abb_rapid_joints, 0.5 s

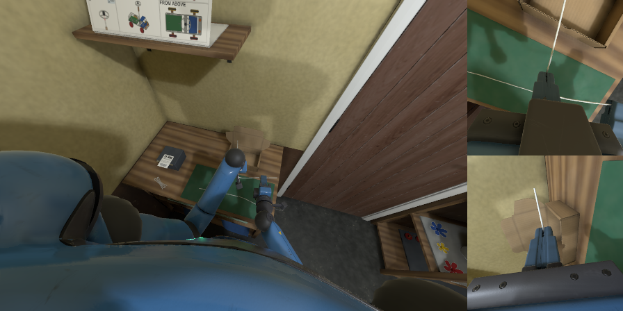R joints -41 -21 112 -60 -40 -26, 461 -45 125, 95 10 -30, -30 -4 -95, 1. L joints -22 3 118 -8 -108 31, 460 94 132, 26 3 -97, 20 -98 2, 1. Torso joints 711. Base. Head 14 56. Camera 99 17 825, 54 14 -83, 24 -97 0
T_ROB_R: MoveAbsJ [-41.3,-20.6,112.0,-59.8,-39.6,-25.5], vmax, fine, tool0;
T_ROB_R: g_MoveTo 1.3;
T_ROB_L: MoveAbsJ [-21.8,3.1,118.1,-7.6,-107.7,30.5], vmax, fine, tool0;
T_ROB_L: g_MoveTo 0.9;
Set_torso [710.9];
Set_base [0.0,0.0,0.0];
Set_head [13.9,55.9];

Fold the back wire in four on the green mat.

T_ROB_R: MoveAbsJ [-45.9,-19.7,112.7,-60.9,-44.4,-24.1], vmax, fine, tool0;
T_ROB_R: g_MoveTo 0.0;
T_ROB_L: MoveAbsJ [-21.6,3.1,118.1,-7.4,-107.7,-27.6], vmax, fine, tool0;
T_ROB_L: g_MoveTo 0.1;
Set_base [0.1,0.0,0.0];
